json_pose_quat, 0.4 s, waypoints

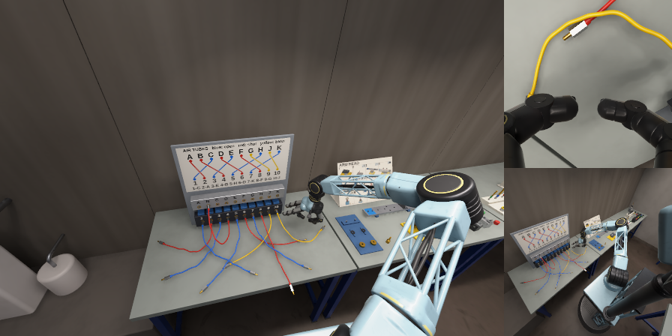R 720 -228 109, 8 5 -100, 56 82 9, 19, tips 0 -22 158, 30 122 159, 0 20 160, -30 125 157. Base. Head -9 36. Camera 27 190 1004, 80 -12 -58, -15 -99 0
{"arm": {"position": [0.720, -0.228, 0.109], "rotation": [0.031, 0.297, 0.954, 0.037], "gripper": 0.019, "thumb": [0.000, -0.022, 0.158], "index": [0.030, 0.122, 0.159], "middle": [0.000, 0.020, 0.160], "ring": [-0.030, 0.125, 0.157]}, "base": [0.000, 0.000, 0.000], "head": [-0.151, 0.621]}

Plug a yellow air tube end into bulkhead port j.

{"arm": {"position": [0.703, -0.341, 0.116], "rotation": [0.003, 0.451, 0.893, 0.000], "index": [0.030, 0.126, 0.156]}, "head": [-0.154, 0.622]}
